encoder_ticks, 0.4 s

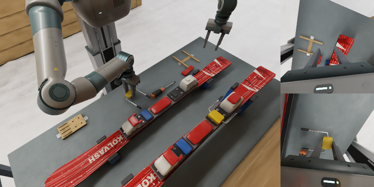R joints 68 28 -114 129 52 -77 4, 348 -95 45, 0 0 -100, -96 -27 0, 39. L joints 84 78 -108 116 78 -69 -22, 451 475 145, 0 0 -100, 89 46 0, 60. Torso joints 891. Base. Camera 833 -361 801, -48 33 -81, 62 78 -4
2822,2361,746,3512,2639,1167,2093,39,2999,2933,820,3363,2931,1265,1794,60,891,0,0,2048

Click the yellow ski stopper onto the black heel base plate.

3014,2291,796,3492,2873,1189,1750,29,2998,2933,820,3363,2930,1265,1794,60,892,0,0,2048
